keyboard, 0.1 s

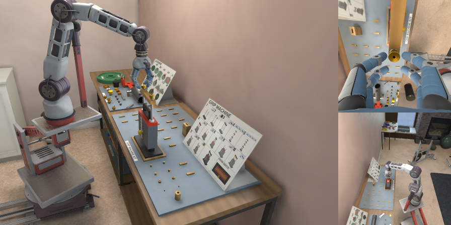R -126 439 1217, 0 100 0, -87 0 -49, 32, tips 19 -24 147, 18 24 147, -18 22 146, -18 -22 146. Base. Camera 798, 2 44 90, 100 -4 0

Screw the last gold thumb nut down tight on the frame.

> a2 s3 q12 x1
